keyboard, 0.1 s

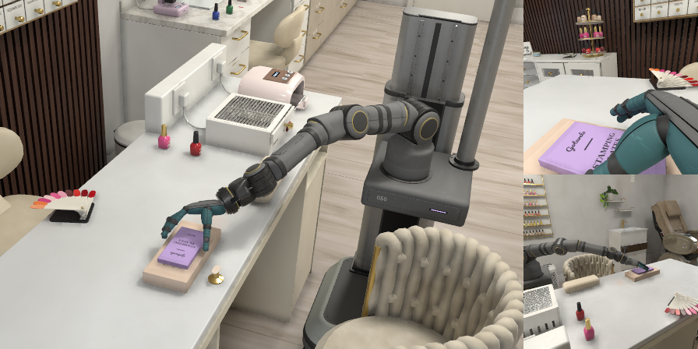R -111 851 1166, -30 62 -72, -95 -10 30, 81, tips 13 -10 103, 18 88 105, 3 89 105. Camera 906, 3 50 87, 100 -7 0

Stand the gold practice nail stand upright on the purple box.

> d1 r11 w2
